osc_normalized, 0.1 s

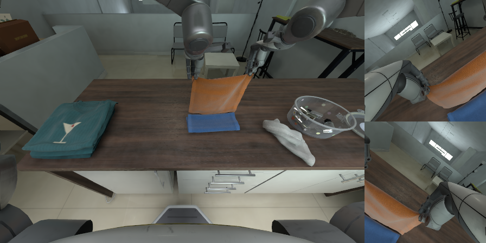R 648 -291 1126, 8 4 -100, 99 8 8, 0, tips 16 35 133, 24 50 134, 6 51 135, -11 52 131. L 636 -59 1103, 8 -3 -100, -100 -3 -8, 0, tips 19 -51 130, 24 -64 136, 6 -63 135, -11 -55 132. Base. Head 0 49. Camera 134 -2 1379, 66 0 -75, 0 -100 0

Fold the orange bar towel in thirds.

[-0.022, 0.000, -0.012, 0.000, 0.000, 0.000, 1.00, 0.000, 0.000, 0.000, 0.000, 0.000, 0.000, 0.000, 0.000, 0.000, 0.000, 0.000, 0.000, -0.021, -0.001, -0.013, 0.000, 0.000, 0.000, 1.00, 0.000, 0.000, 0.000, 0.000, 0.000, 0.000, 0.000, 0.000, 0.000, 0.000, 0.000, 0.000, 0.000, 0.000, 0.000, 0.000, 0.000]
